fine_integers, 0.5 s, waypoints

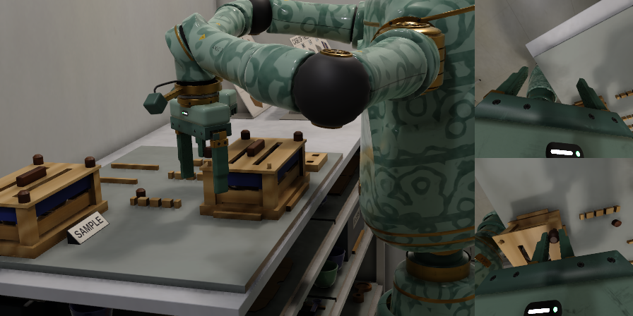R 451 35 145, 0 0 -100, 98 -17 0, 20. L 400 336 180, 0 0 -100, 65 -76 0, 96. Base. Camera 165 1401 500, 16 -95 -26, -99 -15 -5
45068,3524,14506,-24057,-20195,-17,1970,39993,33613,17994,29422,10969,-38,9646,0,0,0

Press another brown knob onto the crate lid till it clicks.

45098,3326,13706,-23963,-20316,-52,0,39933,33646,17965,29387,10992,72,9646,-8,44,0
